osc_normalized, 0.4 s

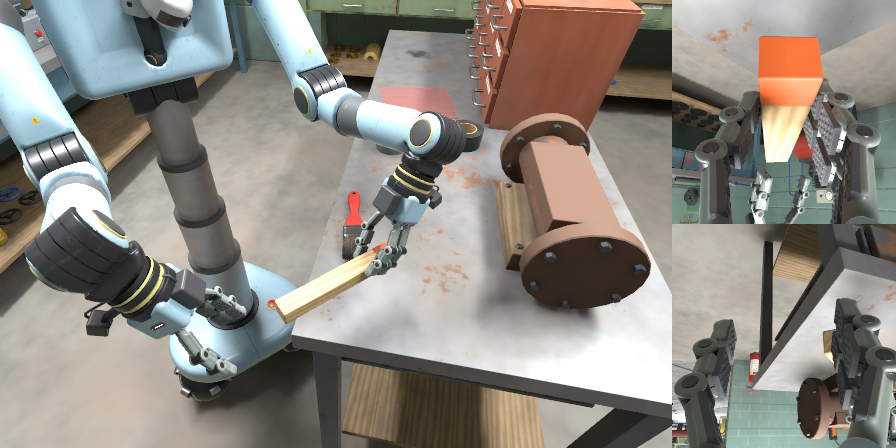R 607 -104 997, 19 42 -89, -91 42 0, 68. L 584 152 977, 3 -51 -86, 100 4 0, 32. Camera 919 -129 1480, -61 39 -69, 55 84 -1

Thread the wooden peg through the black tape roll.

[-0.109, 0.293, 0.118, 0.203, -0.055, 0.492, -0.31, -0.003, -0.025, 0.006, -0.005, -0.001, -0.008, 0.56]
